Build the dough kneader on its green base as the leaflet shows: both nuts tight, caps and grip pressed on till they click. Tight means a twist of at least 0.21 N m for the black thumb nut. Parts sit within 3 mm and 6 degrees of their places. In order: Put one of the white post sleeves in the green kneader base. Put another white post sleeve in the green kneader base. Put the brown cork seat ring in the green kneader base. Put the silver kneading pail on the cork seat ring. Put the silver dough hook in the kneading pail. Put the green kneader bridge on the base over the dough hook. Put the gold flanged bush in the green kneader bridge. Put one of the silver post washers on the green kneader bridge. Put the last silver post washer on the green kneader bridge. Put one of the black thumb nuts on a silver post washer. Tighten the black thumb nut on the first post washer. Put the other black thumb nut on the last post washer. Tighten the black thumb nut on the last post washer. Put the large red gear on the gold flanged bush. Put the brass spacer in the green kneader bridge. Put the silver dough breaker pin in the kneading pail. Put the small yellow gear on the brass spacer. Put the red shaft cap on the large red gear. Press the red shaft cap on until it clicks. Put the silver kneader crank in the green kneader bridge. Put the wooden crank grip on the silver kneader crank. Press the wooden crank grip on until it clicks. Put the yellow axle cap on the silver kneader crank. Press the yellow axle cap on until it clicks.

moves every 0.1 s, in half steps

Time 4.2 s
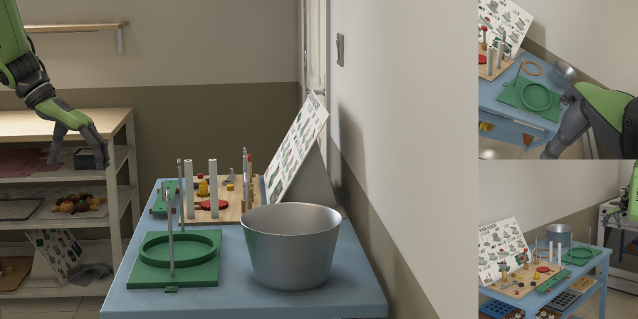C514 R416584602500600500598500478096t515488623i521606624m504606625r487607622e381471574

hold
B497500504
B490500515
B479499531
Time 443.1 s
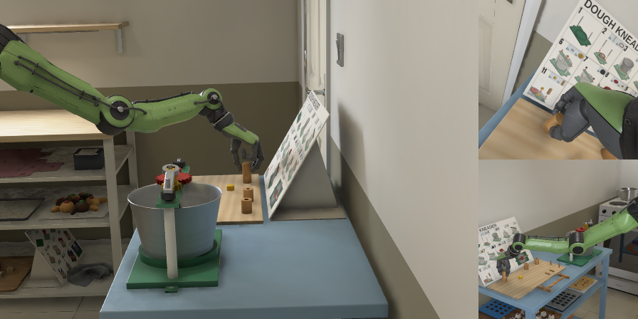C514 R503627748500600500599500490021t515527625i524563626m507564626r490540566e416579709

R500500500t501509497i499496498m500497498r500500499
Rt502517495i499493497m499495497r500500497
Rt502520494i499491497m499492497
Rr500500497
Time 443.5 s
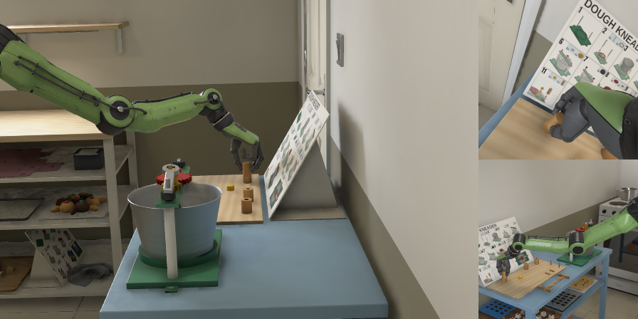C514 R503627748500600500599500490018t515529624i524562625m506563625r490540563e416579709

Ri498490497r500500497
hold
Rr500500497
hold
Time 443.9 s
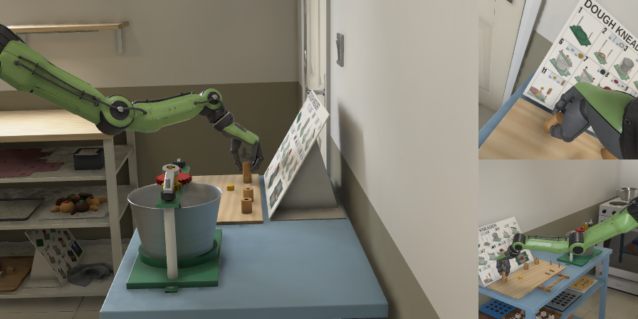C514 R503627748500600500599500490018t515529624i524562625m506563625r490540560e416579709

Rr500501497
R500488500
R500466500500504500500
R500438500501506498500r500501499
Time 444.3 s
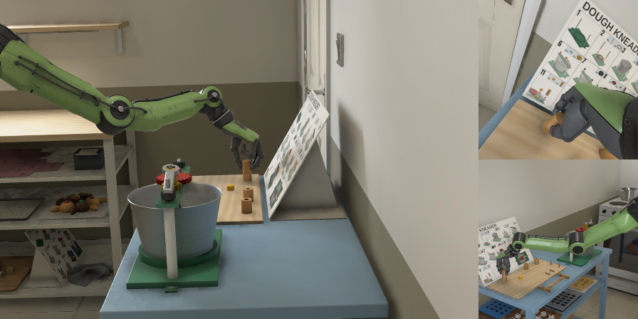C514 R503624748500600500599500489018t515529624i524562625m506563625r490541557e417579709

R500416500501508498500
R500404500500506500500
R500400500499504502500t501517495r500501499
R500400500
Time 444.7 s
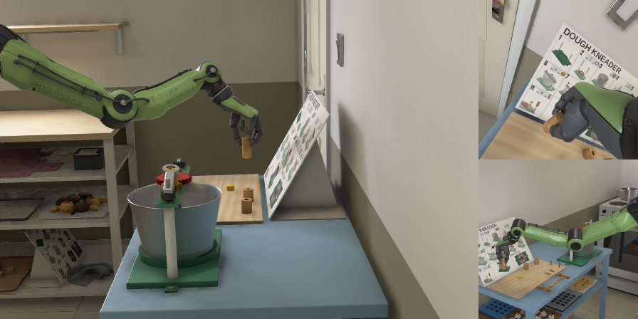C514 R503606748500600501599500485018t515529624i524562625m506563625r490542557e420574709

R500402500
R498416499500498500500
R498436499
R500460500500498500500
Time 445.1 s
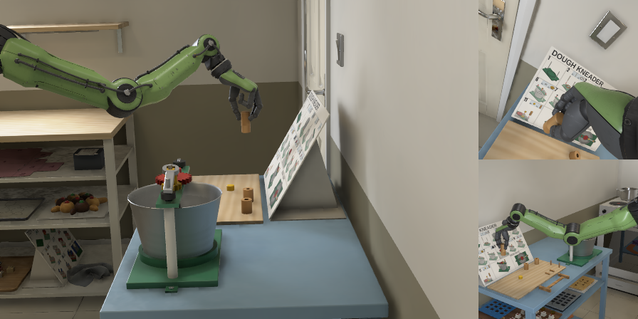C514 R503588748500600501599500485018t514529624i524562625m506563625r490543556e423567710

R502482501
R500496500
hold
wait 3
R498502499
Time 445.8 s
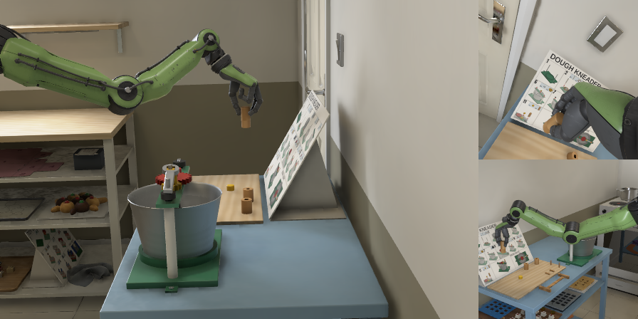C514 R503586748500600501599500486018t514529624i524562625m506563625r490543556e423566710

hold
hold
hold
B500500497
B501500490
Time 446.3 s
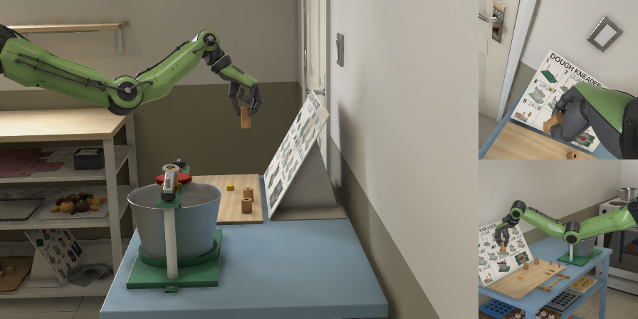C514 R503586747500600501599500486018t514529624i524562625m506563625r490543556e423566710

B503500478
R501500498 B506500465
B508500452
R501500498 B509499441
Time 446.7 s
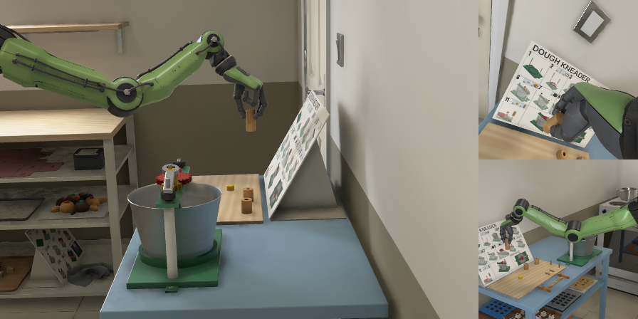C514 R507586732500600500597500477018t514529624i524562625m506563625r490543556e425566702

R501498498500500500500 B510499432
R500498496 B512499426
B513499421
R500500500 B514499416
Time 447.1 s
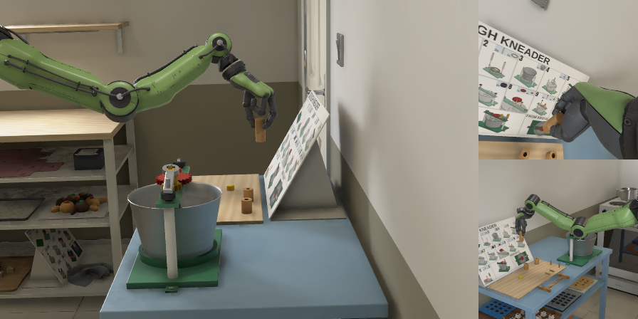C514 R513586695500600500591500459018t514529624i524562625m506563625r490543556e425566681

B514499413
B514499413
B514499414
B514499419
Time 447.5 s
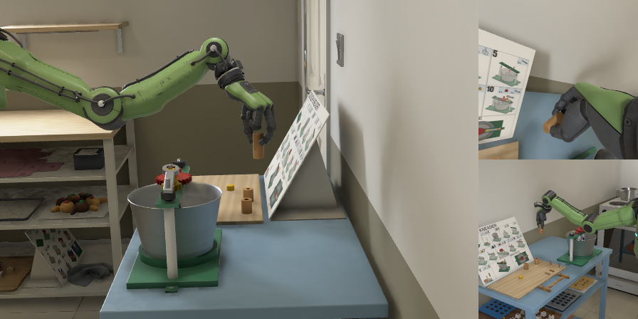C514 R509586650500600500579500439018t514529624i524562625m506563625r490543556e421566657

B513499424
B511499431
B510499441
R497498501 B508499452
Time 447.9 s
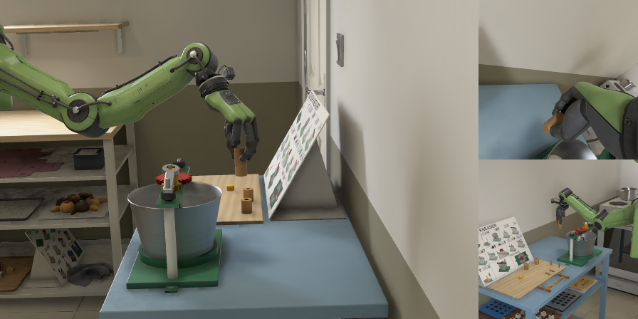C514 R498586614500600500566500424018t514529624i524562625m506563625r490543556e413566639

R500500504 B507500463
B504500476
R500500504 B502500489
hold
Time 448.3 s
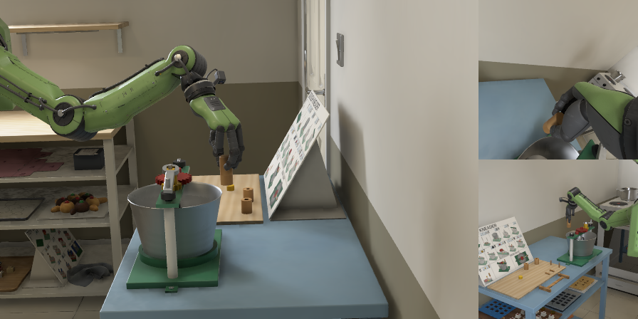C514 R492586601500600500559500420018t514529624i524562625m506563625r490543556e409566632

hold
hold
R502500501
hold
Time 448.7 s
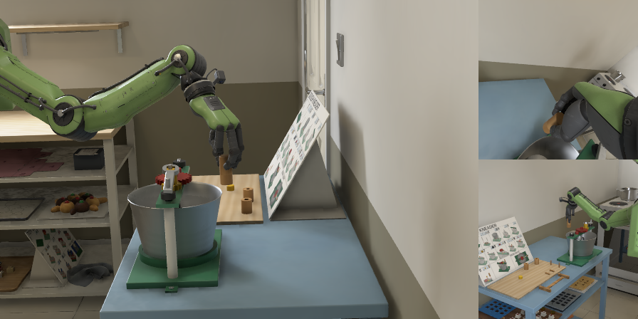C514 R492586602501600500560500420018t514529624i524562625m506563625r490543556e409566632

hold
hold
R498474496504506500500
R496446488512514500500
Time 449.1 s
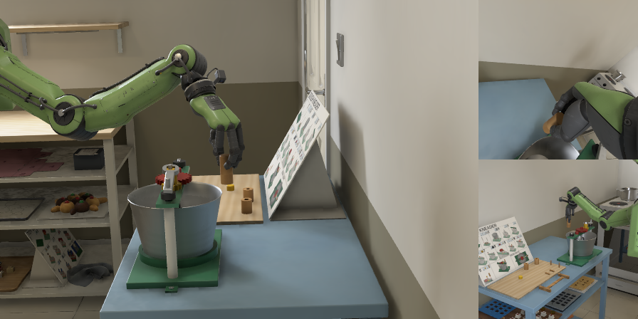C514 R492585602500600501559501419018t514529624i524562625m506563625r490543556e410565632

R488422474519522500500
R478418460522526502500
R466428445521530504500
R455448436521532504500
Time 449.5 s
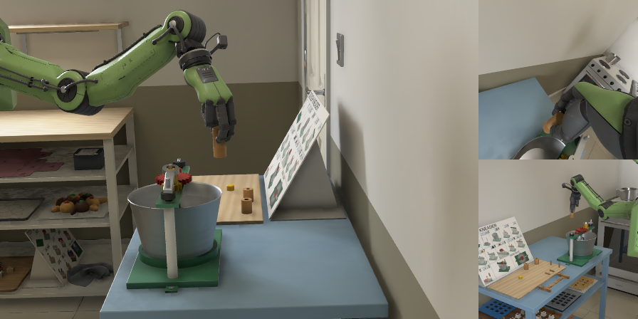C514 R488569594501599516543514411018t514529624i524562625m506563625r490543556e414551629

R449470427520532506500
R444484421519530507500
R435496420516528508500
R428500423512528508500
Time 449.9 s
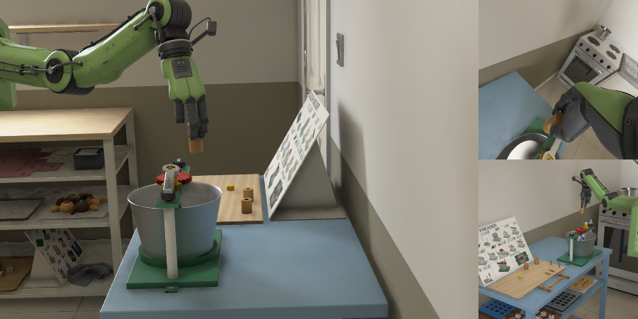C514 R477564579501596530522529407018t514529624i524562625m506563625r490543556e411539621

R430502431506526509500
R440502445502522508500
R461512468500516507500e483508482
R484520488500512504500
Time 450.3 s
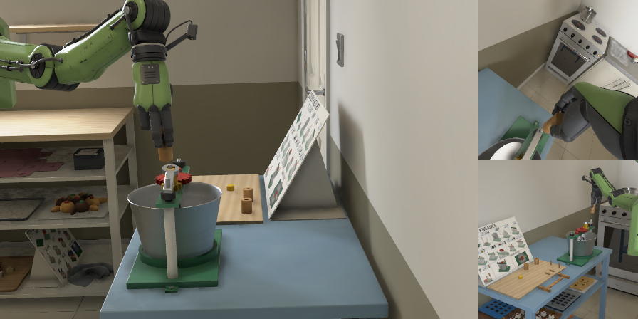C514 R465565567501595532505532406018t514529624i524562625m506563625r490543556e406537615

R496518500
hold
hold
hold
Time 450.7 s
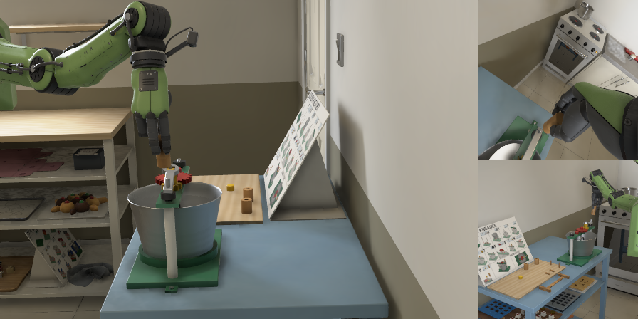C514 R464568567501595532502532405018t514529624i524562625m506563625r490543556e406539615

hold
hold
hold
R502510504499500502500
R505522508501500503500
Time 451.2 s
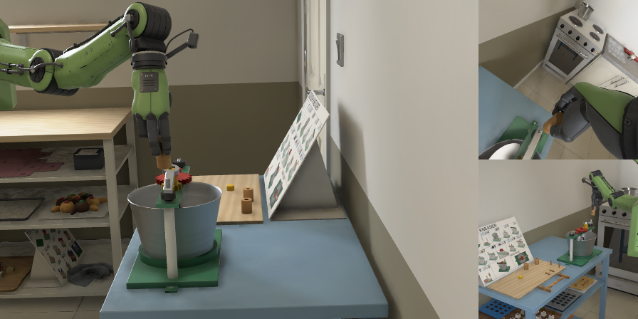C514 R464569567500595532501532405018t514529624i524562625m506563625r490543556e406539615

R508528510501502503500
R506526509501504503500t503518494i498490497m501492497
R503520507501504503500
R500514504499504502500
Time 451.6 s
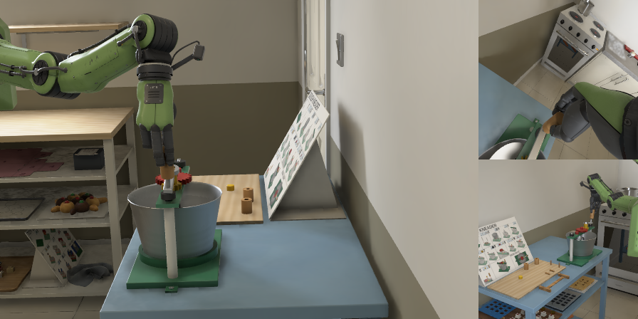C514 R465574569499595533498533405018t515530624i524562625m507563625r490543556e406541616

R501508503
R501506503500502500500
hold
R500500504500502500500
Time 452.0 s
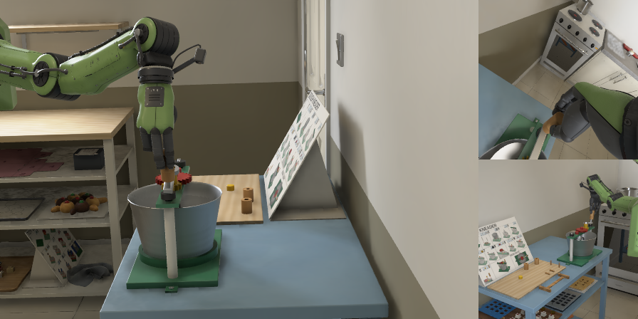C514 R465575569499595532497532405018t515530624i524562625m507563625r490543556e407542617

R498498506500502500500
R498498506500502500500
R500500504500502500500
R498500506500502500500
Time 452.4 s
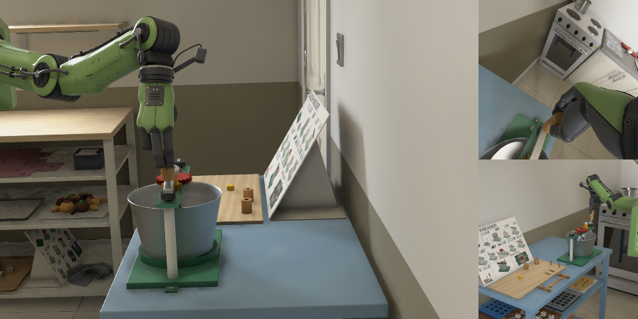C514 R465575570500595532495532405018t515530624i524562625m507563625r490543556e407542617

R498500506
R500500507500502500500
hold
hold
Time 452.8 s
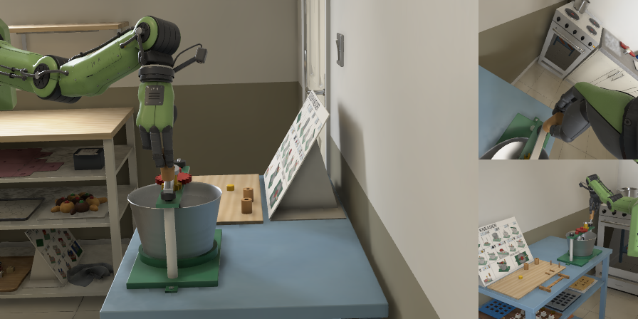C514 R465575571500595532494532405018t515529624i524562625m507563625r490543556e407543617

R501502506497500501500
R500502507494502501500
R500502507492502502500
R501504506492500502500
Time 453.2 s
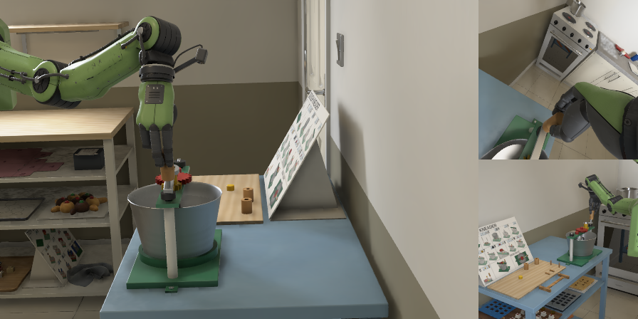C514 R465575571500596527493527404018t515529624i524562625m507563625r490543556e406546617

R501504503494500501500
hold
hold
hold
hold
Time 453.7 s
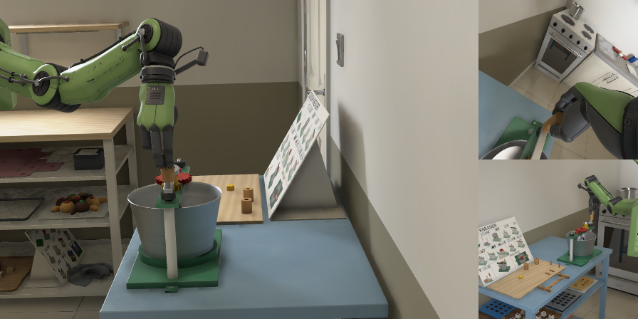C514 R465576571499597525493525404018t515529624i524562625m507563625r490543556e406548617

R501502503497500501500
R501506506493502500500
R500508504496504500500
R498510503500506500500t501517494
